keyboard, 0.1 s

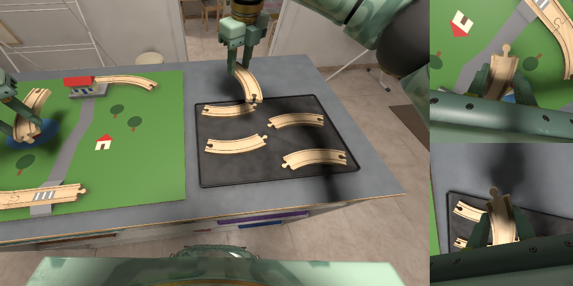R 66 280 427, 0 100 -1, 83 1 55, 39. L -418 281 221, 0 100 0, -83 0 -56, 39. Base. Camera 1217, 0 85 53, 100 0 0

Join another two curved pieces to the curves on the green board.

R> x10 L> x10 B 2 14 1.1
